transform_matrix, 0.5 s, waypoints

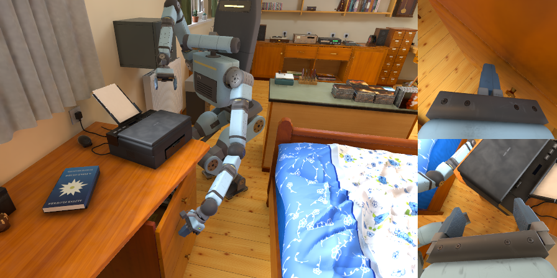R 461 124 674, 25 68 -69, 97 -23 12, 94. L 664 685 173, 71 -15 -68, -21 -98 0, 0. Camera 978 1384 1102, -47 -73 -50, -85 53 1
right matrix: 0.079 0.966 0.246 0.461 0.695 -0.230 0.681 0.124 0.715 0.117 -0.690 0.674; gripper: 0.094
left matrix: 0.670 -0.207 0.713 0.664 -0.144 -0.978 -0.148 0.685 0.729 -0.003 -0.685 0.173; gripper: 0.000

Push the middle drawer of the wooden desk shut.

right matrix: 0.079 0.966 0.246 0.461 0.695 -0.230 0.681 0.125 0.714 0.117 -0.690 0.674
left matrix: 0.669 -0.214 0.712 0.606 -0.149 -0.977 -0.153 0.743 0.728 -0.004 -0.686 0.214; gripper: 0.080
